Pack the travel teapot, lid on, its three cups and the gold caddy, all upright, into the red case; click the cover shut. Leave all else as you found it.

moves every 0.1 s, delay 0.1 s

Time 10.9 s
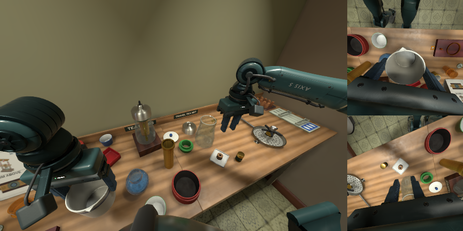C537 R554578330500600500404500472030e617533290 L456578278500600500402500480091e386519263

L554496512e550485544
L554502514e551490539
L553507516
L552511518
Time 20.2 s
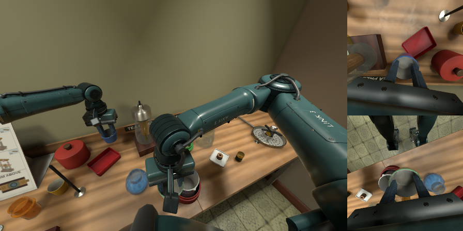C537 R503593289500600500404500471045e573533317 L430596339500600500402500481033e393531275

R531503534 L542486469
R526508528 L543488470e505488502
R516512518 L544489471e509487505
R508514509 L543492473
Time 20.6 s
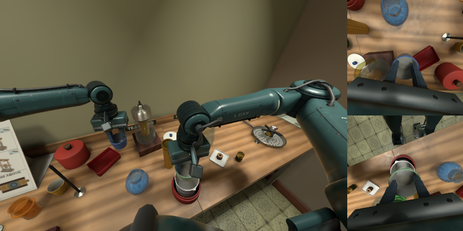C537 R513596300500600500404500471045e588536313 L448591326500600501402500481033e395526275

R503511503 L537496480
R501505502 L532500487
R500501500 L523502493
L514503497
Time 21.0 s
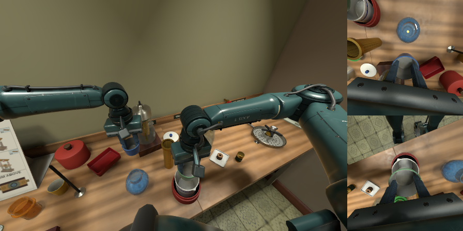C537 R514599301500600500404500471045e588538312 L462591320500600500402500481033e400525279

L506501499
L502500500
hold
hold
R500505498
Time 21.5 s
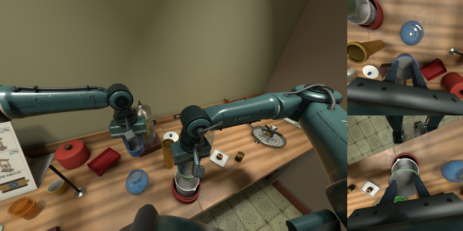C537 R514599301500600500404500471045e588538312 L464591320500600500402500481033e401525280

R499511497
R499522497
R500531498e497513502
R501537499
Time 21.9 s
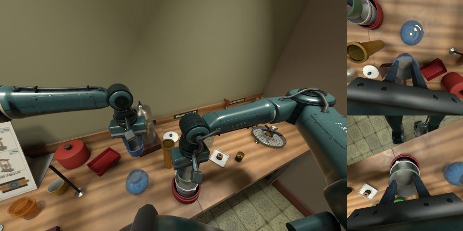C537 R514608300500600500404500471045e587542313 L464591320500600500402500481033e401525280

R500536500
R500531500
R500525500
R500517500
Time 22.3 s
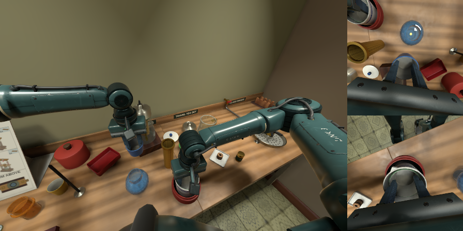C537 R514621300500600500404500471045e586548313 L464590320500600500402500481033e401525280

R500511500
R500505500
hold
R500500500
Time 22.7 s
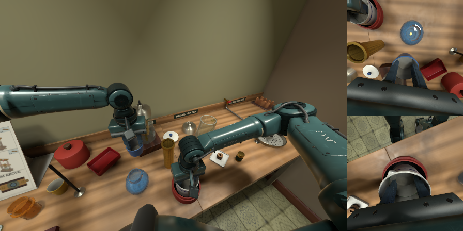C537 R514624300500600500404500471045e586550313 L464591320500600500402500481033e401525280

R500500500500500500490
R500500500500500500490
R500500500500500500490
R500500500500500500497
R500499500
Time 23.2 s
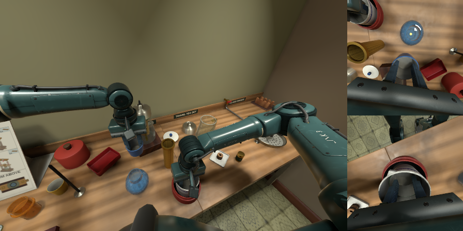C537 R514624300500600500404500471033e586550313 L464591320500600500402500481033e401525280

R500495500
R500489500
R500478500
R500469500
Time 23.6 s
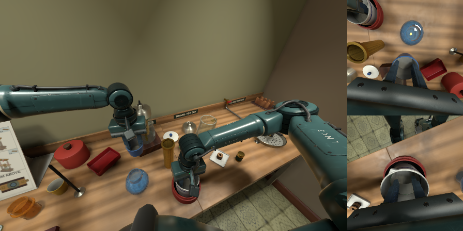C537 R514619300500600500404500471033e587548313 L464591320500600500402500481033e401525280

R501465500 L503499496
R503466501500500500513 L508498492e503494501
R512473505 L516495485
R524481510 L523494477
